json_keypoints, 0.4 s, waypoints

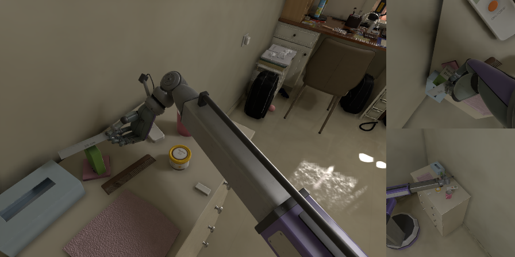R 520 -651 119, 89 46 2, 7 -9 -99, 0, tips 16 43 121, 22 55 121, 5 53 123, -13 49 120, -28 53 107. Camera 426 -178 602, -21 -68 -70, -97 21 9
{"arm": {"points": [413.5, -706.5, 116.1, 519.1, -650.1, 128.6, 520.5, -651.9, 108.7], "thumb": [15.5, 43.2, 121.1], "index": [21.7, 54.7, 120.9], "middle": [5.2, 53.4, 122.6], "ring": [-12.8, 48.6, 119.6], "little": [-27.8, 52.9, 106.8]}}

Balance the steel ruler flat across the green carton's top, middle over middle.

{"arm": {"points": [413.8, -704.5, 108.3, 519.8, -648.3, 118.6, 520.7, -649.9, 98.7], "thumb": [17.4, 60.7, 112.8], "index": [20.1, 43.0, 116.2], "middle": [5.1, 44.5, 117.8], "ring": [-12.8, 49.4, 119.6], "little": [-27.8, 52.8, 107.0]}}
